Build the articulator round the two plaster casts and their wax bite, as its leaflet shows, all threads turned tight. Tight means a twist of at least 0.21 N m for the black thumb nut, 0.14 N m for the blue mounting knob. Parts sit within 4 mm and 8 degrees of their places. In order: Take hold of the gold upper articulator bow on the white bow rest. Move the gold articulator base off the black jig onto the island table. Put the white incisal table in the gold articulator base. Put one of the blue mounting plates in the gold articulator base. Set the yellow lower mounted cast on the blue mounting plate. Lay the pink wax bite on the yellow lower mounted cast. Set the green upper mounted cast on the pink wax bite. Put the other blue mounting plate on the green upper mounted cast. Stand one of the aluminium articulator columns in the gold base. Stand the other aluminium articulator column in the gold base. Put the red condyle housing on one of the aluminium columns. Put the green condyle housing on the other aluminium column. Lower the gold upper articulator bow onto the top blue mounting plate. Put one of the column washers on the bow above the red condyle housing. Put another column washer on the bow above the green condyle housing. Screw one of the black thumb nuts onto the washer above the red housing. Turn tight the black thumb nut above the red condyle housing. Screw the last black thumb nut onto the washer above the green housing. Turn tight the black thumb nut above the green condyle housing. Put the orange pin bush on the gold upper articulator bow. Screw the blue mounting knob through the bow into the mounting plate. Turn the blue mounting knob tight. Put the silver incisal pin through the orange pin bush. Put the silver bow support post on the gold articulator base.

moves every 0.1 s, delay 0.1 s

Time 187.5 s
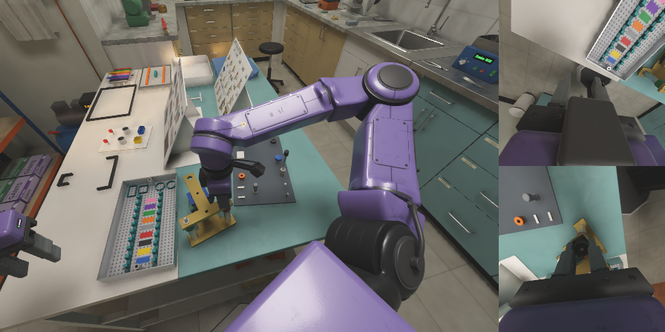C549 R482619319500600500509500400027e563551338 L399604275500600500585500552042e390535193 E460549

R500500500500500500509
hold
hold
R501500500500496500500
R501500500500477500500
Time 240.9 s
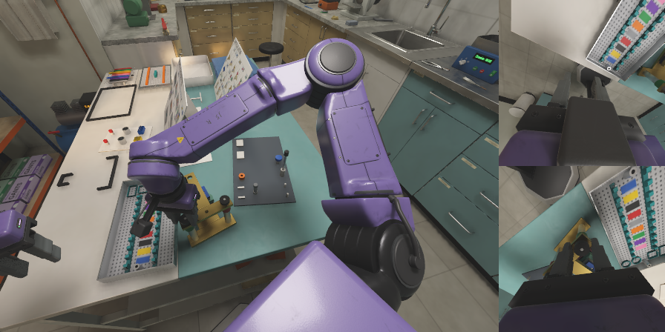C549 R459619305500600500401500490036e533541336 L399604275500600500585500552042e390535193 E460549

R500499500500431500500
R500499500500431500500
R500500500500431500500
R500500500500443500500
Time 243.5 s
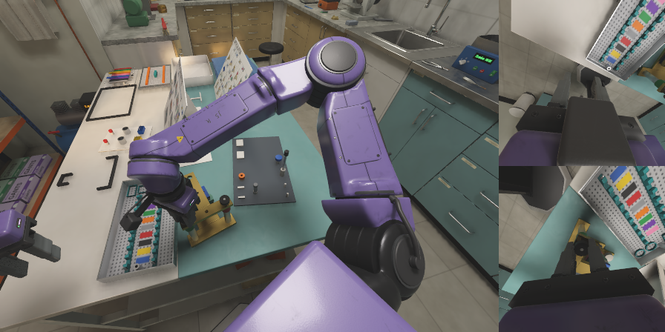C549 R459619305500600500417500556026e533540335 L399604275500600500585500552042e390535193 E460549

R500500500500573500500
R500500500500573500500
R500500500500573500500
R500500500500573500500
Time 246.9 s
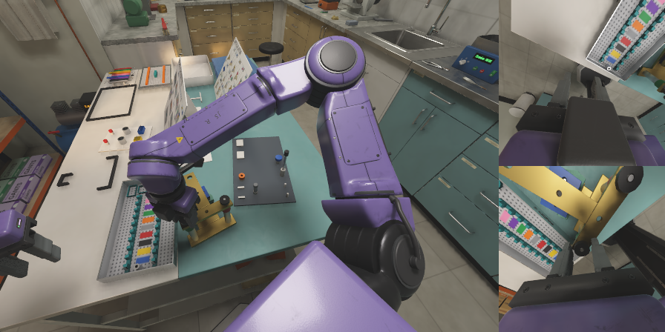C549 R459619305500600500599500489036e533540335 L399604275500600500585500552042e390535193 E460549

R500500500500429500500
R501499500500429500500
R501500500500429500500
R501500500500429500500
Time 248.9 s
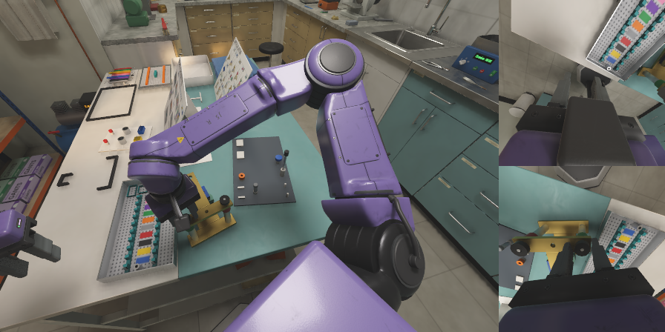C549 R459619305500600500438500421036e533541336 L399604275500600500585500552042e390535193 E460549

hold
hold
hold
R500500500500500500482
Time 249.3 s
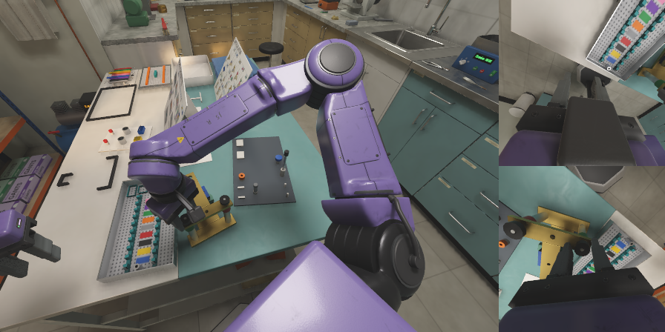C549 R459619305500600500449500414036e533541336 L399604275500600500585500552042e390535193 E460549

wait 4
R501499500500500500490
hold
hold
R501499500500524500500e500496498
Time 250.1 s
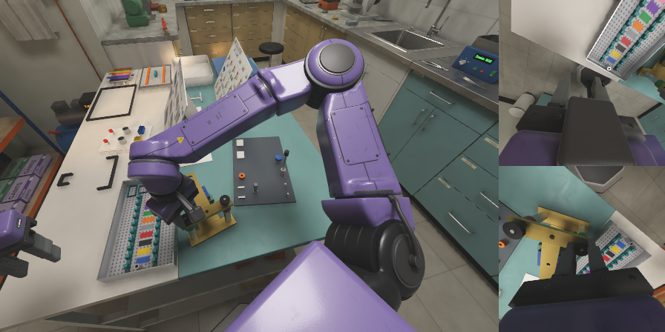C549 R459619305500600500450500414025e534541336 L399604275500600500585500552042e390535193 E460549

R501500500500548500500
R501500500500567500500
R501500500500572500500
R500500500500573500500
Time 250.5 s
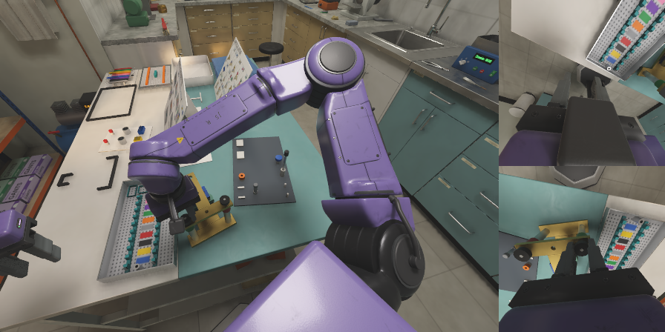C549 R459620305500600500408500461025e533540335 L399604275500600500585500552042e390535193 E460549

R500500500500573500500
R500500500500573500500
R500500500500573500500
R500500500500573500500
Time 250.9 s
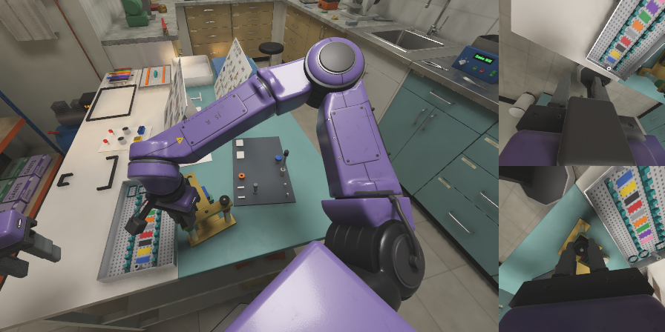C549 R459620305500600500410500544025e533540335 L399604275500600500585500552042e390535193 E460549

R500500500500573500500
R500500500500573500500
R500500500500573500500
R500500500500573500500
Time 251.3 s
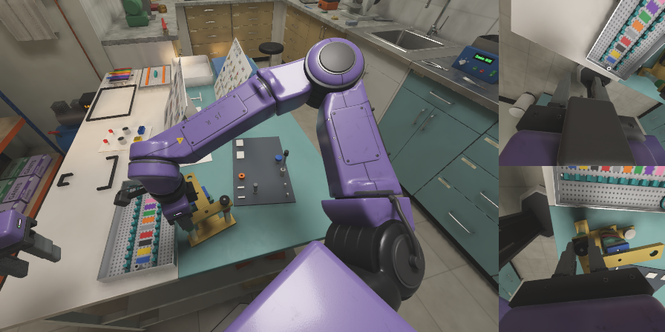C549 R459620305500600500475500597025e533540335 L399604275500600500585500552042e390535193 E460549

R500500500500573500500e500497498
R500500500500573500500
R500500501500573500500
R500500501500573500500
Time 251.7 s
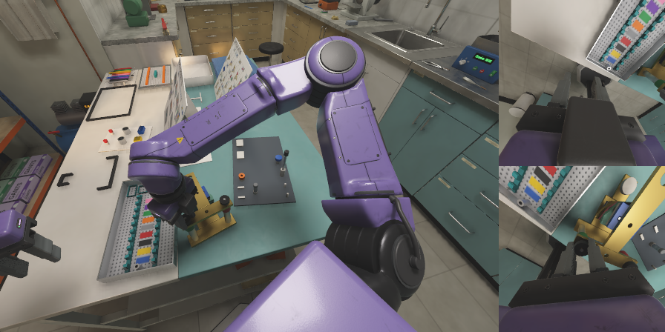C549 R459620305500600500557500582025e533540335 L399604275500600500585500552042e390535193 E460549

R500500501500571500500
R500500501500558500500
R500499501500543500500
R500499501500532500500
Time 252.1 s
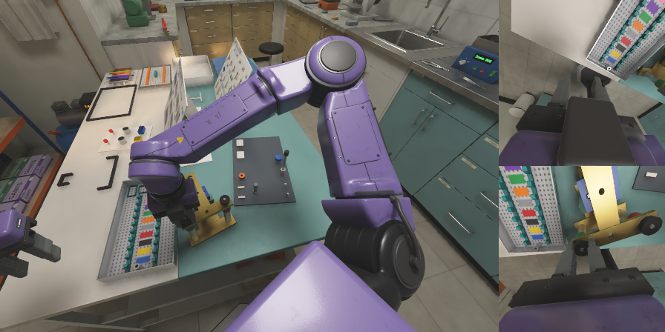C549 R459620305500600500597500524025e533540335 L399604275500600500585500552042e390535193 E460549

R500499501500528500500
R500499501500528500500
R500499501500528499500
R500499501500527499500
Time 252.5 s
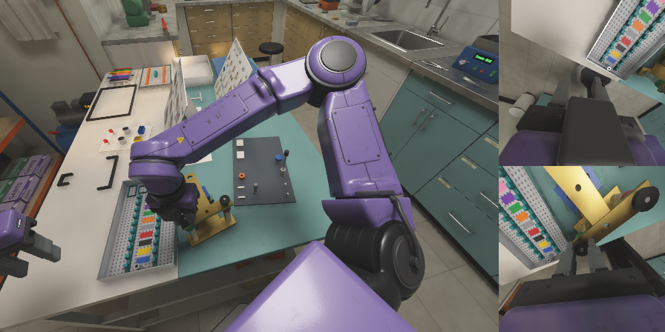C549 R459620305500600500600500491025e533540335 L399604275500600500585500552042e390535193 E460549

R500499501500526499500
R500499501500521500500
R500499501500516500500
R500500500500498500500
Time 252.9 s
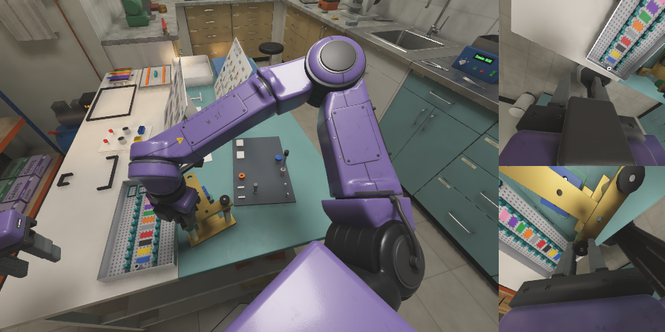C549 R459620305500600500594500466025e533540335 L399604275500600500585500552042e390535193 E460549

R500500500500493500500
hold
hold
hold
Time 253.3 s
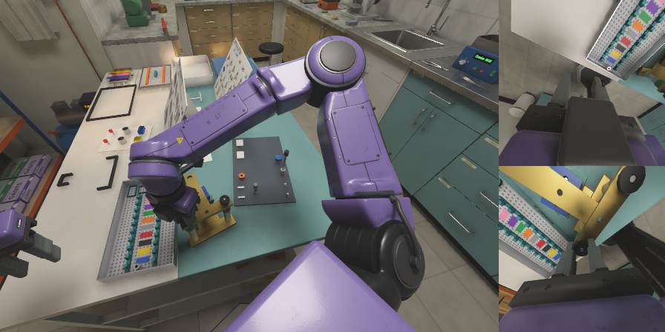C549 R459620305500600500596500471025e533540335 L399604275500600500585500552042e390535193 E460549

R500500501500508500500
R500500501500516500500
R500500501500517500500
hold
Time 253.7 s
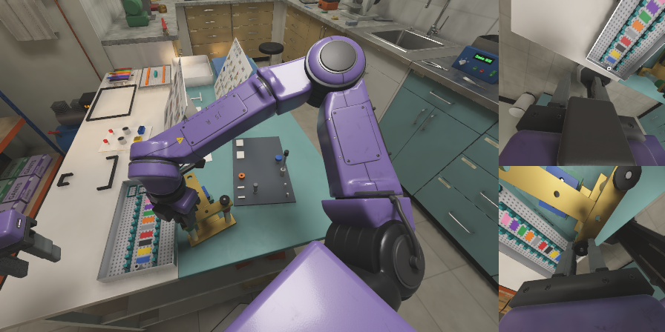C549 R459620305500600500592500460025e533540335 L399604275500600500585500552042e390535193 E460549

hold
hold
hold
R500500501500502500510
hold
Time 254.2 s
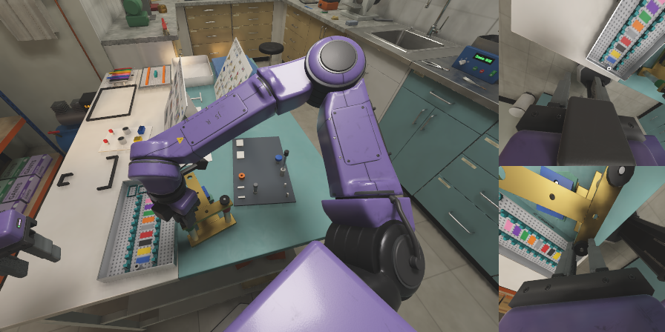C549 R459620305500600500591500458025e533540335 L399604275500600500585500552042e390535193 E460549

hold
hold
R501493500
R501482500
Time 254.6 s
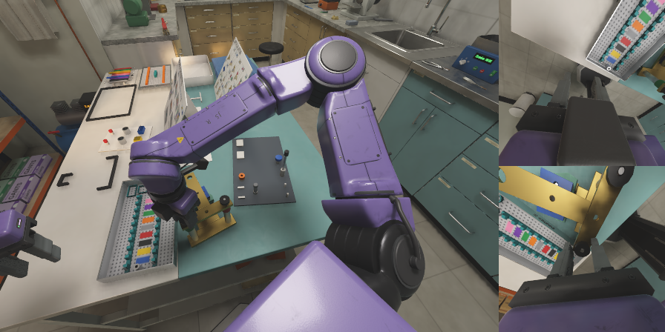C549 R459620305500600500590500456035e533539335 L399604275500600500585500552042e390535193 E460549

R506477510
R516482526
R526494543
R533506554
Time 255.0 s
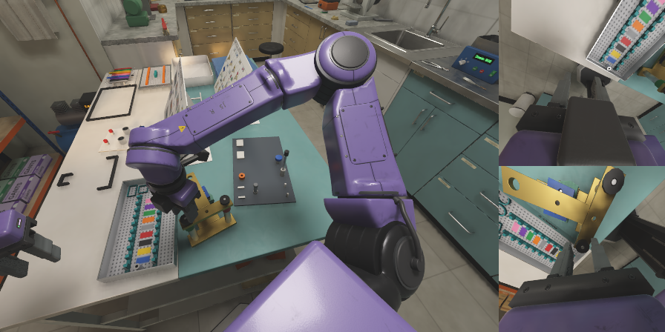C549 R462613310499600500590500456035e542539335 L399604275500600500585500552042e390535193 E460549

R535513558
R535516560
R535517559
R535517559501500499500
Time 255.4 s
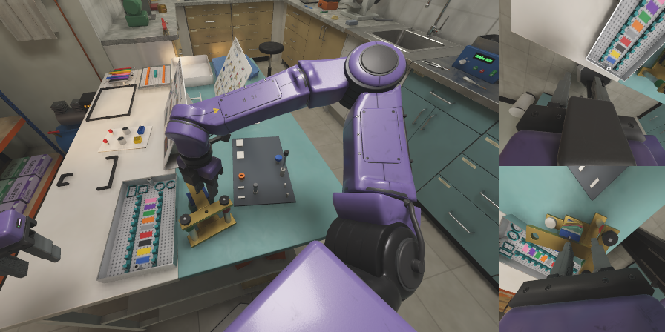C549 R473617329499600499590500456035e556544337 L399604275500600500585500552042e390535193 E460549

R536517559
R536517560
R534522557
R530530550
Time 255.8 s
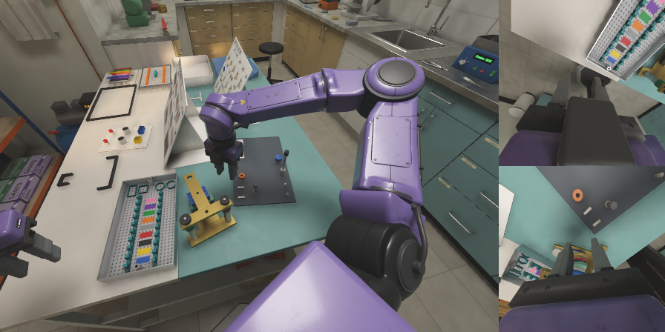C549 R484623350499600499590500456035e566550337 L399604275500600500585500552042e390535193 E460549

R522536538
R513535523
R506527511
R502515503
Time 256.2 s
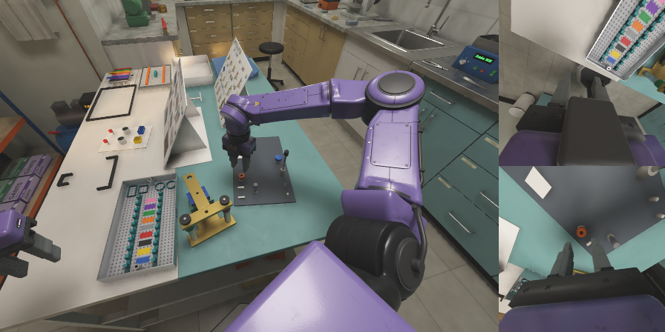C549 R491634362500600499590500456035e568555338 L399604275500600500585500552042e390535193 E460549

hold
hold
hold
hold
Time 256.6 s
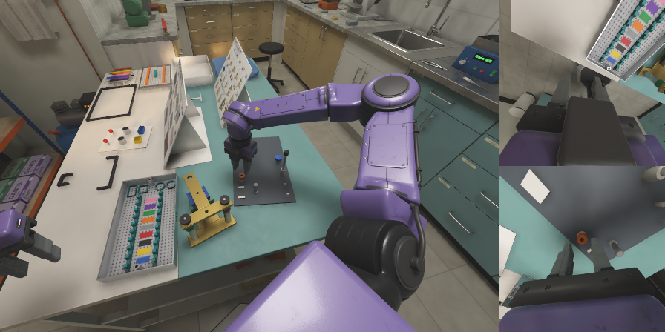C549 R492636362500600500590500456035e568556338 L399604275500600500585500552042e390535193 E460549

R500509500
R500518499
R500525499
R500525499
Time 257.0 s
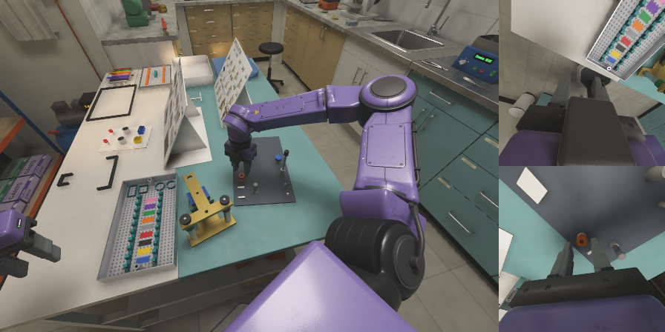C549 R492641362500600500590500456035e567557339 L399604275500600500585500552042e390535193 E460549

R500520500
R500514500
R500507500
hold
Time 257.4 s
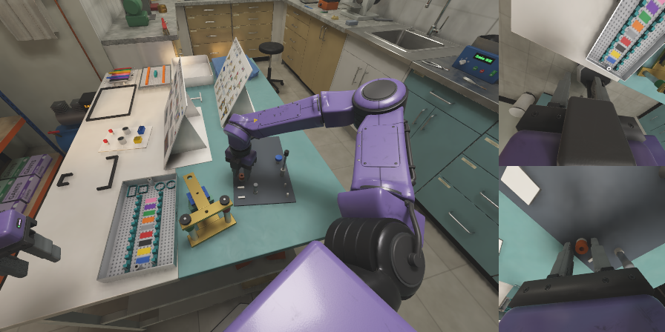C549 R492647362500600500590500456035e565559340 L399604275500600500585500552042e390535193 E460549

R500501500
hold
R500500500500500500483
hold
hold
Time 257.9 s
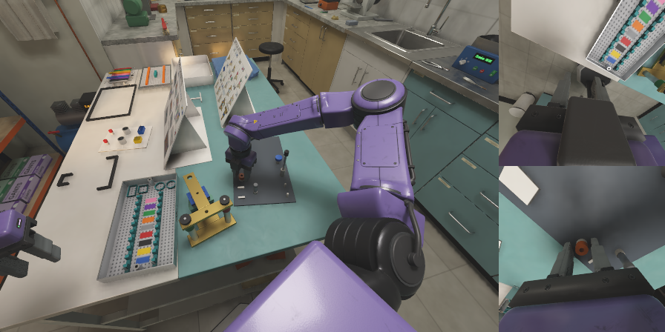C549 R491647362500600500590500456022e565559340 L399604275500600500585500552042e390535193 E460549

hold
hold
R500500500500500500495
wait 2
R500491500
R499481499
R490467494
R480459488
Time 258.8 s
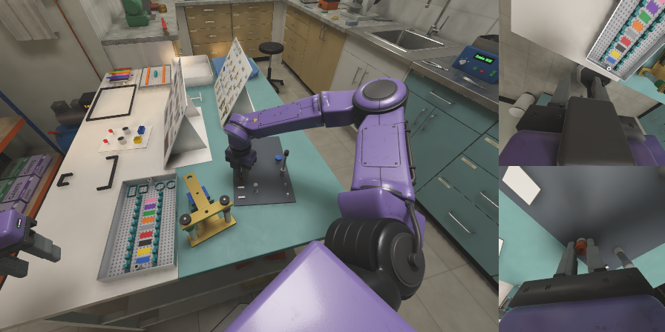C549 R491643362500600500590500456022e566557339 L399604275500600500585500552042e390535193 E460549

R465455481
R454456476
R448459472
R446460471
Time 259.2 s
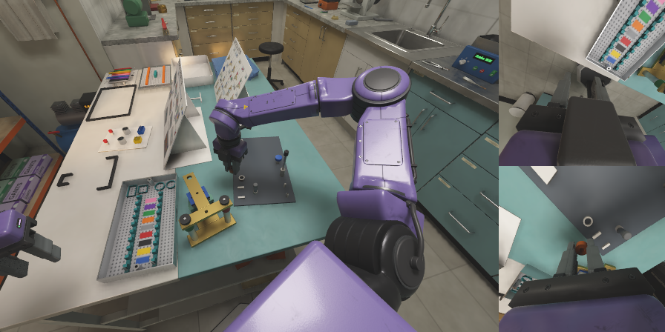C549 R480629356500600500590500456022e557549339 L399604275500600500585500552042e390535193 E460549

R447460471
R449462472
R455467475
R464474480
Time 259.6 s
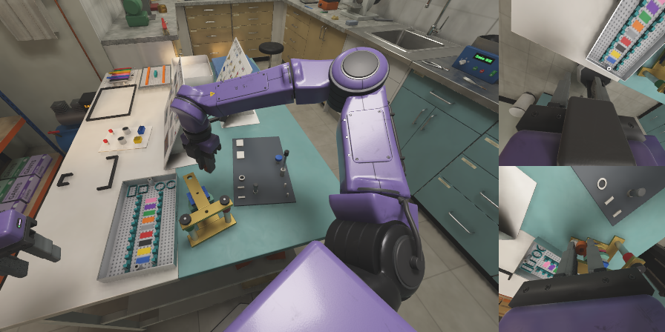C549 R462615346501600500590500456022e542542337 L399604275500600500585500552042e390535193 E460549

R475482486
R485488492
R493494496
hold
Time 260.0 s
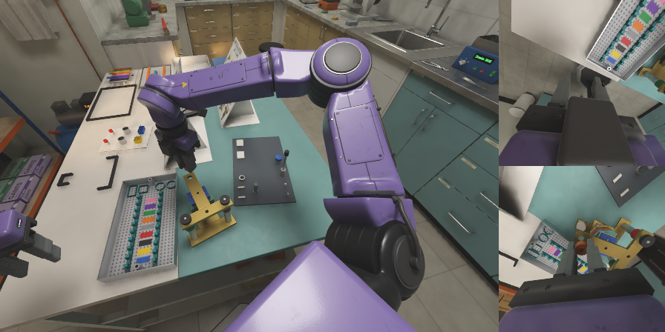C549 R454609341500600500590500456022e536540336 L399604275500600500585500552042e390535193 E460549

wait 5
R500500500
hold
hold
R500508500
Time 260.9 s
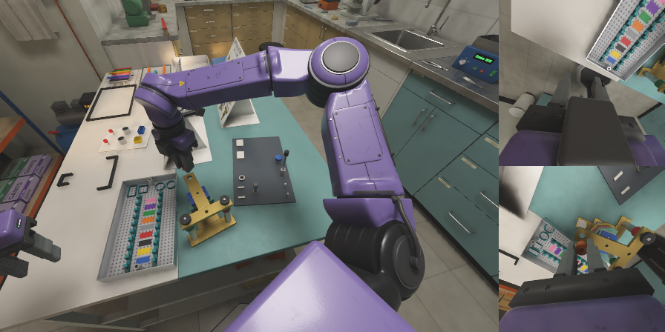C549 R453609341500600500590500456022e536540336 L399604275500600500585500552042e390535193 E460549

R501516500
R501521500
R501521500
R500517500
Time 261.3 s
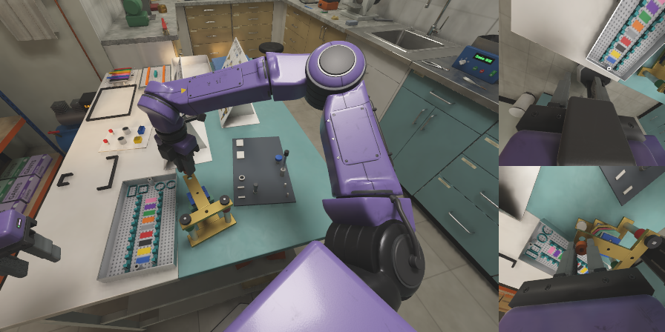C549 R453615341500600500590500456022e535542337 L399604275500600500585500552042e390535193 E460549

R500514499
R500511500
R500510500
R500507500
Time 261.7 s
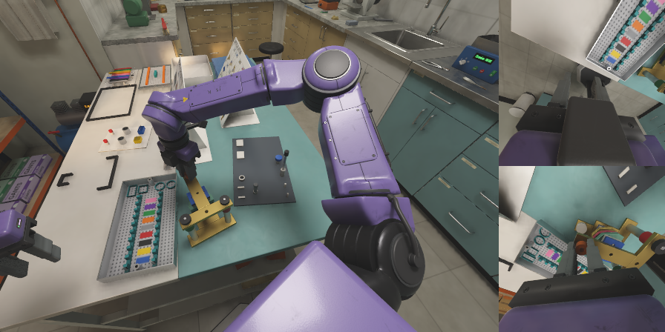C549 R453619341500600500590500456022e535544338 L399604275500600500585500552042e390535193 E460549

hold
hold
hold
R500500500500500500510
hold
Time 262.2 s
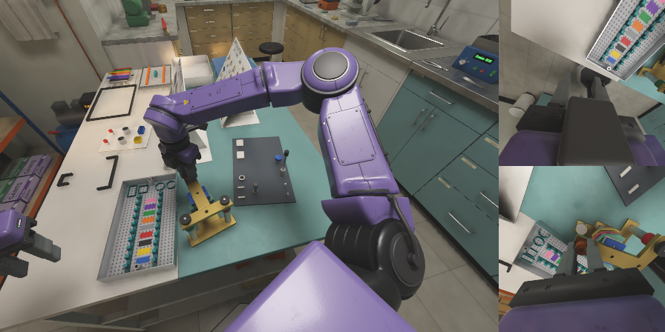C549 R453620341500600500590500456022e534545338 L399604275500600500585500552042e390535193 E460549

hold
hold
R501493500
R501481500
R507473507500493500500
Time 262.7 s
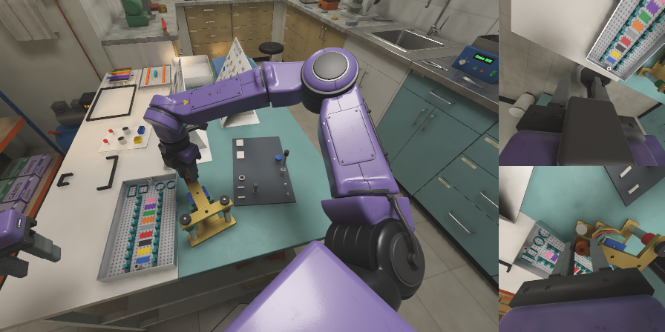C549 R453619341500600500590500456032e535544337 L399604275500600500585500552042e390535193 E460549

R517475520500479500500
R528486532500465500500
R535500540500455500500
R537509541500451500500
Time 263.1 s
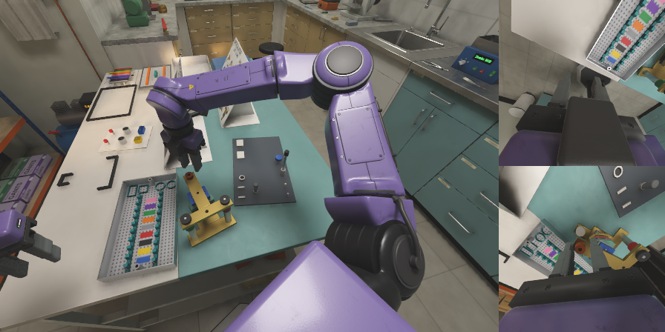C549 R459612348500600500598500481032e543543338 L399604275500600500585500552042e390535193 E460549

R537514540500449500500
R535514536500448500508
R534513533501448500500
R535513529501448500500
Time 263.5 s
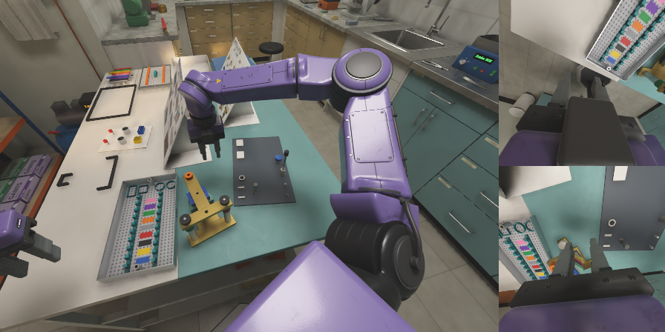C549 R471616361500600499592501539040e552546339 L399604275500600500585500552042e390535193 E460549

R536513526501448500500
R538513523500448499500
R539513521500448499500
R540512520500448499500
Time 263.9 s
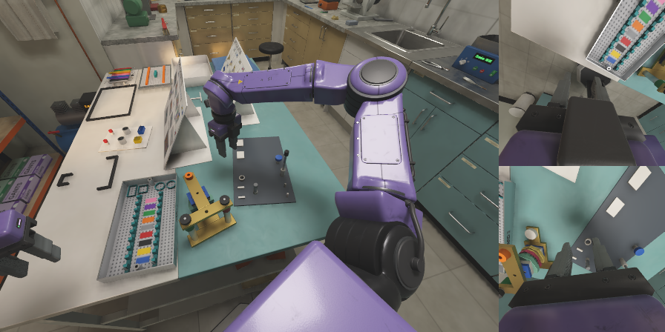C549 R484621370500600500553500585040e561550338 L399604275500600500585500552042e390535193 E460549

R540513518500448500500
R542513516500448500500
R544513514500448500500
R546514513500448500500
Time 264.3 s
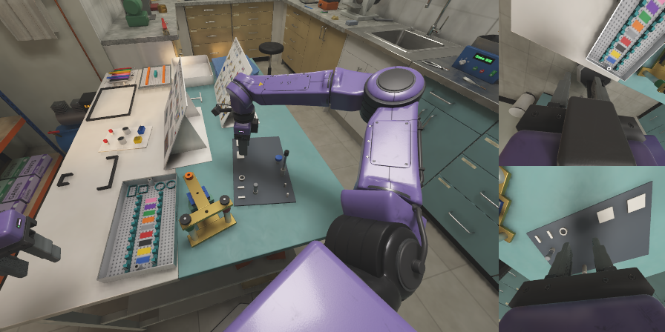C549 R497625377500600500494500600040e571554336 L399604275500600500585500552042e390535193 E460549

R549514512500448500500
R551515511501449499500
R553515511501452499500
R549514509500459499500
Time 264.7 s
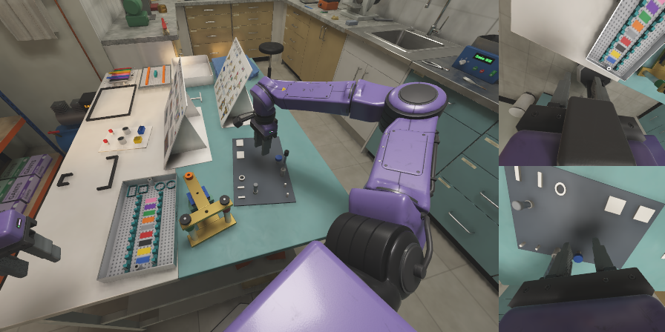C549 R514630381499600500438500578040e583561332 L399604275500600500585500552042e390535193 E460549

R540511507500469499500
R526507504500481499500
R513504502500491499500
R504501501500497499500
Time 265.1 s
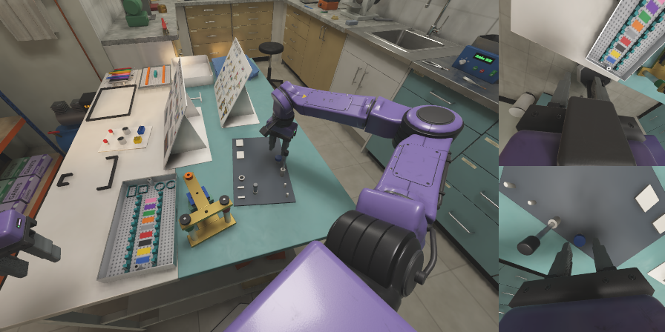C549 R527634383499600500415499552040e590568328 L399604275500600500585500552042e390535193 E460549

hold
hold
hold
R501509500
